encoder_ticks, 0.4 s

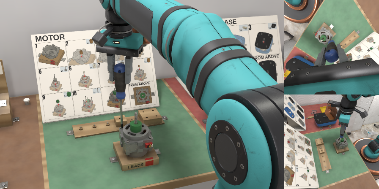R joints 8 -9 99 0 90 38, 554 -67 254, 0 0 -100, 71 70 0, 33. Camera -180 280 655, 76 -43 -49, -48 -88 2
2135,1941,3179,2046,3071,2476,33

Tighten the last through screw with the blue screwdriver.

2135,1947,3177,2048,3069,3155,1
